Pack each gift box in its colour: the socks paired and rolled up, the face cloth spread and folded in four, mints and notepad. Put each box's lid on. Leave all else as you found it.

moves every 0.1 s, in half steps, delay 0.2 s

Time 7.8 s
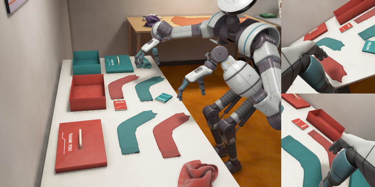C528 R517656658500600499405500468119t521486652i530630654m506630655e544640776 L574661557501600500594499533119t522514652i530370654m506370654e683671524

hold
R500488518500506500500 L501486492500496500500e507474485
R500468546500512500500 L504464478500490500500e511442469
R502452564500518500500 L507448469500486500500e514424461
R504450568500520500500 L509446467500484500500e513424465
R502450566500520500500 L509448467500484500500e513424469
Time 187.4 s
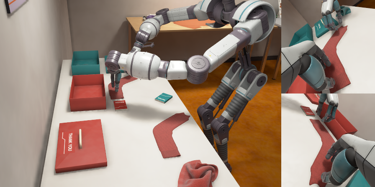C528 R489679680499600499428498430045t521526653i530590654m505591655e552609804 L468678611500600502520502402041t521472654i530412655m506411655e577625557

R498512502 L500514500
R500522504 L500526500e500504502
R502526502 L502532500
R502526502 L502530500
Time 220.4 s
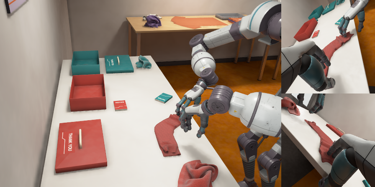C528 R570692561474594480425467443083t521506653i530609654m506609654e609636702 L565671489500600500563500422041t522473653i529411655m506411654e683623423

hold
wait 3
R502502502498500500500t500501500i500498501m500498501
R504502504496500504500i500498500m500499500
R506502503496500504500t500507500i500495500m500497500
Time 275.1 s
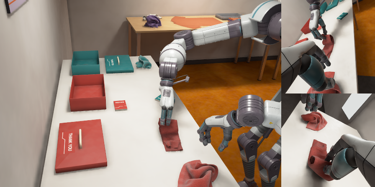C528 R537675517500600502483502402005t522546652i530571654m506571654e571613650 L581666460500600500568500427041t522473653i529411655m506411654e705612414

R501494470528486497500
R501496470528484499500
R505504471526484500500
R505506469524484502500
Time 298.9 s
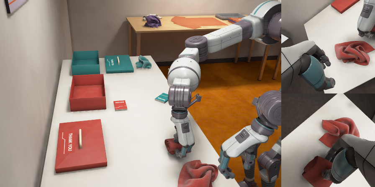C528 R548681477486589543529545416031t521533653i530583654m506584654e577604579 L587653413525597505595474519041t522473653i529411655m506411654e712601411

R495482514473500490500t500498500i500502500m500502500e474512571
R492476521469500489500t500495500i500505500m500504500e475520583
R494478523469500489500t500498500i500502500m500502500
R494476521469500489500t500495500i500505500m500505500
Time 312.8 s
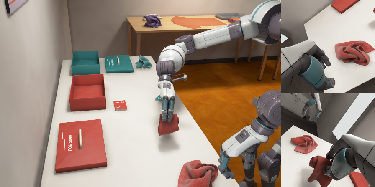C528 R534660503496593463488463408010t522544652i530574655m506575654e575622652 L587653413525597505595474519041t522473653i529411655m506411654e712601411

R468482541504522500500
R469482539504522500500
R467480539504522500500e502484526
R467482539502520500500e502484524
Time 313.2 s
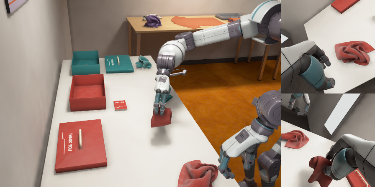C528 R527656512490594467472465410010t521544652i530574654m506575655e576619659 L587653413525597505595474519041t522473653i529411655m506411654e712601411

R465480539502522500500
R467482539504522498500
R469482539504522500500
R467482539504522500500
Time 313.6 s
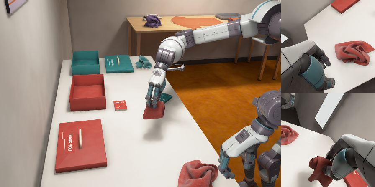C528 R520652521486595470458467416010t521544652i530574654m506575655e576616665 L587653413525597505595474519041t522473653i529411655m506411654e712601411

R467482539504522500500
R467482537504522500500
R465488539502522500500
R464494542502522500500e503494516
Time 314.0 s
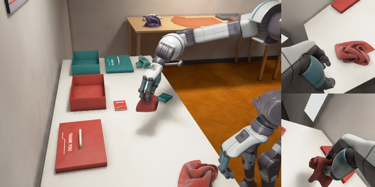C528 R513648529483595476444470423010t520544652i530574654m506575655e577615669 L587653413525597505595474519041t522473653i529411655m506411654e712601411

R462498544502522500500m500495498e503494516
R462496542500520500500e503498514
R462496542500520500500e505500512
R462496542502522500500e505500510
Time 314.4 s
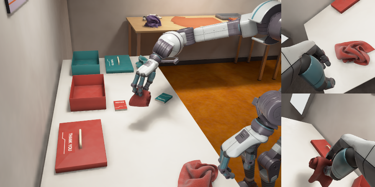C528 R504647539480596479432471433010t520544652i530574654m506575655e578614672 L587653413525597505595474519041t522473653i529411655m506411654e712601411

R460494542500522502500e503498508
R462498542500522502500
R462496542500522500500
R463494540502522500500
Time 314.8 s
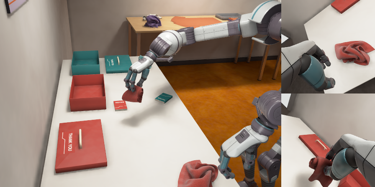C528 R496646548477596483422471444010t520544652i530574654m506575655e579614675 L587654413525597505595474519041t522473653i529411655m506411654e712601411

R462496542502522500500
R462498542502522500500
R462498542500522500500e500496502
R461496540500522502500e498492500
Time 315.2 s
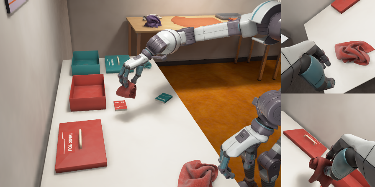C528 R487645558475596487414472458010t520544652i530574654m506575655e580614675 L587653413525597505595474519041t522473653i529411655m506411654e712601411

R462494542502522502500
R462496542502522500500
R462496542502522500500
R463496538500520500500
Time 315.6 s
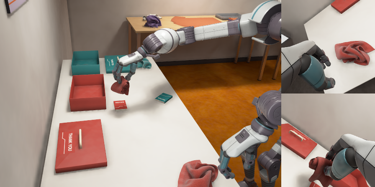C528 R479644567473596492408472472010t520544652i530574654m506575655e579613676 L587653413525597505595474519041t522473653i529411655m506411654e712601411

R478498522500512500500
R493498509
hold
hold
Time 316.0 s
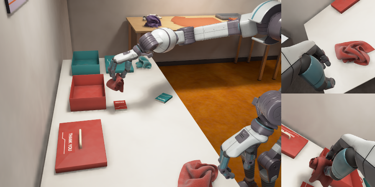C528 R473644573473596494405473483010t520544652i530574654m506575655e579613675 L587653413525597505595474519041t522473653i529411655m506411654e712601411

hold
hold
hold
hold
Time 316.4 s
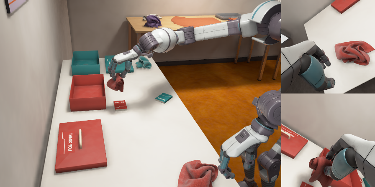C528 R473643573473596495405473483010t520544652i530574654m506575655e579613675 L587653413525597505595474519041t522473653i529411655m506411654e712601411

hold
hold
hold
hold
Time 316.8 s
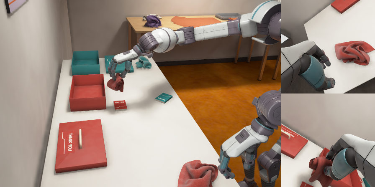C528 R473643573473596495405473483010t520544652i530574654m506575655e579613675 L587653413525597505595474519041t522473653i529411655m506411654e712601411

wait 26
B503499500
B513494500
B528487501
B540481501
B545478501
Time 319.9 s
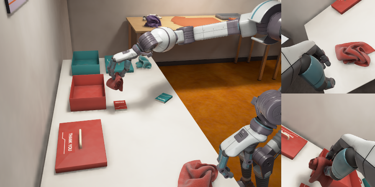C528 R471642574472596495406472483010t520544652i530574654m506575655e577613675 L585653413524597505595475519041t522473653i529411655m506411654e710601411

B543478500
B535483500
B520490500
hold
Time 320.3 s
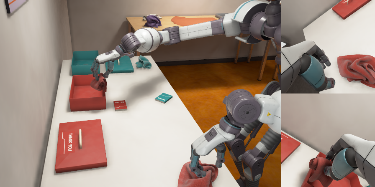C528 R447645576474596495405473483010t520544652i530574654m506575655e557613677 L562654416526596505595474519041t522473653i529411655m506411654e691601413

hold
hold
R500500500
R494508501500502500500
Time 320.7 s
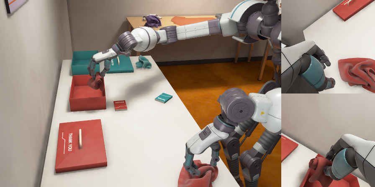C528 R446643576473596495405473482010t520544652i530574654m506575655e551613677 L560653416525597505595474519041t522473653i529411655m506411654e685601414

hold
hold
hold
hold
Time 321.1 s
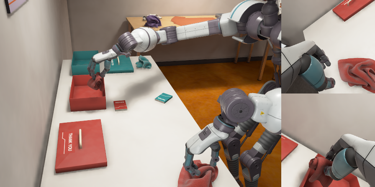C528 R445644576473596495405473483010t520544652i530574654m506575655e551613677 L560654416525597505595474519041t522473653i529411655m506411654e685601414

hold
hold
hold
hold
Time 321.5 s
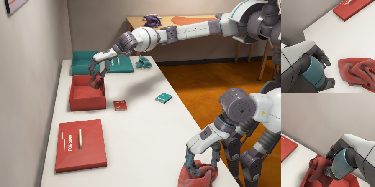C528 R445643576473596495405472483010t520544652i530574654m506575655e551613677 L560653416525597505595474519041t522473653i529411655m506411654e685601414

hold
hold
hold
hold
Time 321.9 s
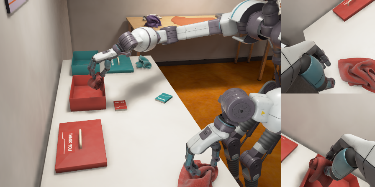C528 R445643576473596495405472483010t520544652i530574654m506575655e551613677 L560653416525597505595474519041t522473653i529411655m506411654e685601414

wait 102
R474506506
R447512513
R435514514
R435514514
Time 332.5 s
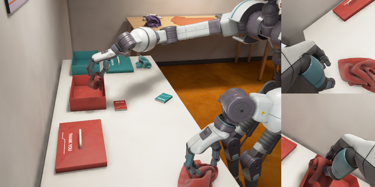C528 R442644577473596495405472483010t519544652i530573654m506575655e551613676 L560653416525597505595474519041t522473653i529411655m506411654e685601414

R437514514
R437514516e487492471
R437514514
R439514514
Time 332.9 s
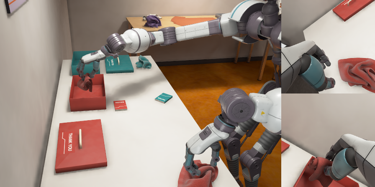C528 R428648580474596495405473483010t519544652i530573654m506575655e548613670 L560653416525597505595474519041t522473653i529411655m506411654e685601414

R459522508500500500500
R478530502502500500500
R488534497502500498500
R490534499
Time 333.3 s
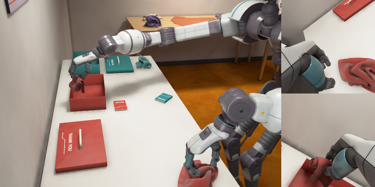C528 R417652582474596495405474483010t519544652i530573654m506575655e545612663 L560654416525597505595474519041t522473653i529411655m506411654e685601414

R490534499500500498500
R490536497
R492534499500500498500
R496534500e499504490
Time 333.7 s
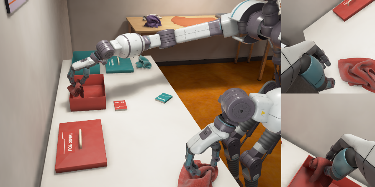C528 R415659582476597495405476483010t520544652i530573654m506575655e545614658 L560653416525597505595474519041t522473653i529411655m506411654e685601414

R498532498
R498532500
R500536500502500498500
R500536500
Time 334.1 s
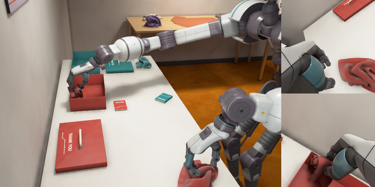C528 R414667582477597495404476483010t519544652i530573654m506575654e545616656 L560653416525597505595474519041t522473653i529411655m506411654e685600414

R506532501
R516526503500500498500
R520520504
R521518506
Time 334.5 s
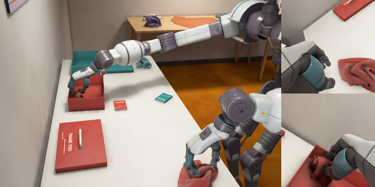C528 R415674582478597496404478482010t519544652i530573654m506575654e546619654 L560654416525597505595474519041t522473653i529411655m506411654e685601414

R520522504500500498500
R518520502
R518518502
R518514504
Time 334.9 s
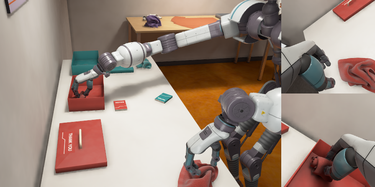C528 R419678583479598496404479482010t519544652i530573654m506575654e548622658 L560653416525597505595474519041t522473653i529411655m506411654e685601414

R518512504500500502500
R516512503498500504500
R516514503e508508519
R516514503500500502500e506504518
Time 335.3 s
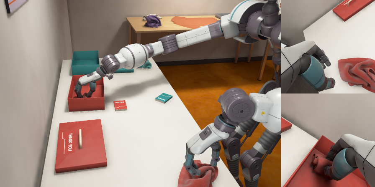C528 R423681583478597496404477482010t520544652i530573654m506575654e550624661 L560653416525597505595474519041t522473653i529411655m506411654e685601414

R510508501500500502500
hold
R500502500
hold
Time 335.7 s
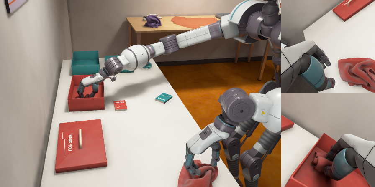C528 R426683584476597495405475482010t520544652i530573654m506575654e551626665 L560653416525597505595474519041t522473653i529411655m506411654e685601414

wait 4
Rt503511497
R500504500t503509498i499494498m500497499
R502504500t503508498
Rt502506499i499496499m500498499
Rt502500500i500500499m500500499
Rt501497500i500502500m500501500
Rt501497500i500502500m500501500
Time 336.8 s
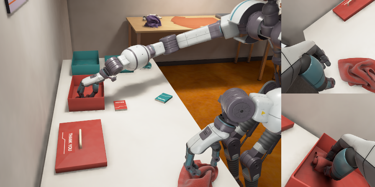C528 R426683584476597495405476482012t520542653i530574654m506575654e551626665 L560653416525597505595474519041t522473653i529411655m506411654e685601414

Rt501498500
R500502500t501498500i500503500m500502500
Rt501497500i500504500m500504500
hold
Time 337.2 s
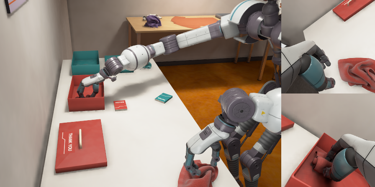C528 R426683584476597495405476482018t521539653i530576654m506576654e551626665 L560653416525597505595474519041t522473653i529411655m506411654e685601414

Ri500503501m500503501
R500502500t501498500i500504501m500504501
Rt500498500i500504501m500505501
R500502502i500504500m500504500
hold
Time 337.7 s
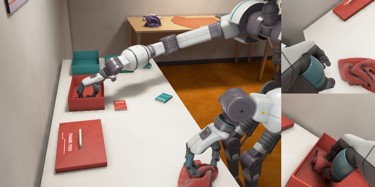C528 R426683584476597495405476482025t522535653i530581655m506581655e551626665 L560653416525597505595474519041t522473653i529411655m506411654e685601414

Rt500499500i500502499m500502500
Rt500498500i500503500m500503500
R500500500i500503500
R502488500t500498500i500503500m500502500
R504472500t500498500m500502500
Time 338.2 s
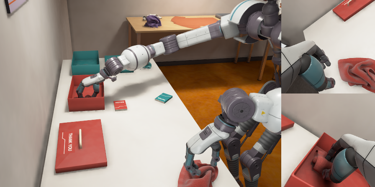C528 R426684584476597495405476482033t521533653i530586655m506586655e551626666 L560653416525597505595474519041t522473653i529411655m506411654e685601414

R502464502m500501500
R502464502t500498500i500499500m500499500
R504464502
R504464500t500498500m500499500
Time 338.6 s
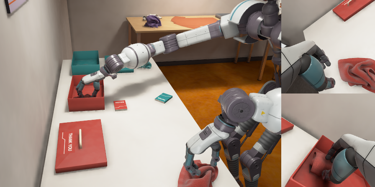C528 R427679584476597495405476482036t521531653i530588654m506588655e551624667 L560653416525597505595474519041t522473653i529411655m506411654e685601414

R504466500t500499500
R506464499t500499500i500501500m500501500
R510460499502502498500t500499500e495478511
R514456497501502494500
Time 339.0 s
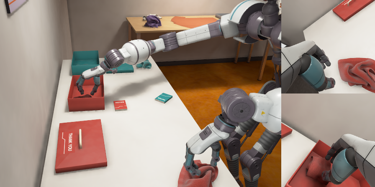C528 R428670584476597495405476482037t521529653i530587654m506587655e551621670 L560653416525597505595474519041t522473653i529411655m506411654e685601414

R518454496501500494500t500499500m500501500
R518454494501500494500t500498500i500501500m500501500
R518454496501500494500m500501500
R518458494501500494500
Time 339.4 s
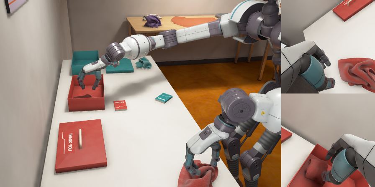C528 R431661584479598497404479483039t521529653i530588655m506588655e550617671 L560653416525597505595474519041t522473653i529411655m506411654e685601414

R510474497499500494500
hold
hold
R500502500
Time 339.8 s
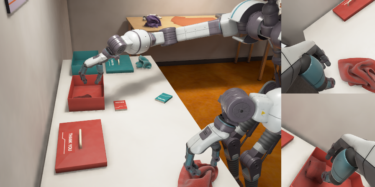C528 R434653583483598497403482483041t521527653i530588655m506588655e549614672 L560653416525597505595474519041t522473653i529411655m506411654e685601414

R506500497
R528498481502498500500e501496506
R553496463502496498500e503498506
R564496456502496496500e502502502
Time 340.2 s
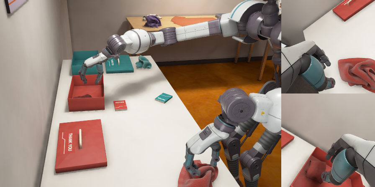C528 R435653583483599497403483483041t521527653i530588655m506588655e549614672 L560653416525597505595474519041t522473653i529411655m506411654e685601414

R564496454e502506500
R564498454502498496500e500506496
R564498454501496494500e499506494
R564496454499496494500e499504492
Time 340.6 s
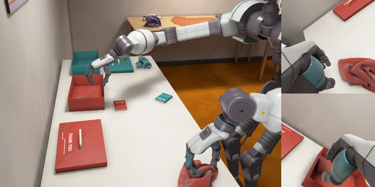C528 R447653574485599497403484480041t521527653i530588655m506589655e550615673 L560653416525597505595474519041t522473653i529411655m506411654e685601414

R564498454499496494500
R564496454501496494500
R566498454
R566498454502498496500
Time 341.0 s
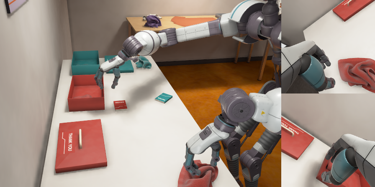C528 R461652564488599497403487478041t521527653i530588655m506589655e550616671 L560653416525597505595474519041t522473653i529411655m506411654e685601414

R564498456501496494500e494502482
R564496456501496494500e492500481
R564496454502496496500e494504474
R560502448e493510469
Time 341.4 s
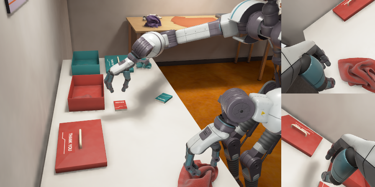C528 R476652554491600498403491475041t521527653i530588655m506589655e549618668 L560654416525597505595474519041t522473653i529411655m506411654e685601414

R551506447500498498500e493510463
R549512447e494514460
R549508447500498498500e494512458
R551510447e496512456
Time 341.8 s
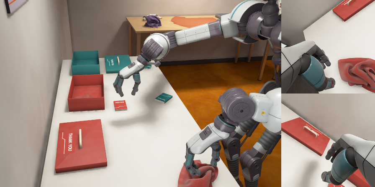C528 R489652543493600498404493473041t521527653i530588655m506589655e547619661 L560654416525597505595474519041t522473653i529411655m506411654e685601414

R551510447502498498500e496512454
R551508447502498498500e496512452
R551510445e498514452
R549508447500498498500e498512452
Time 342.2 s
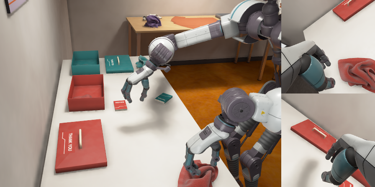C528 R500654532494600498404494472041t521527653i530588655m506589655e546622652 L560653416525597505595474519041t522473653i529411655m506411654e685601414

R549508447e500510452
R551510447500498498500e501512450
R549508447e501510448
R549512447502498498500
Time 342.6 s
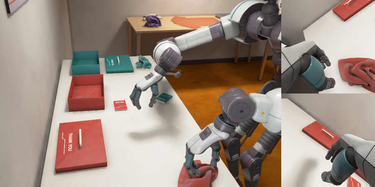C528 R511656520496600499404496471041t521527653i530588655m506589655e546625642 L560654416525597505595474519041t522473653i529411655m506411654e685601414

R549510445
R551508445500498498500
R551508447e507508447
R552508449e507504445
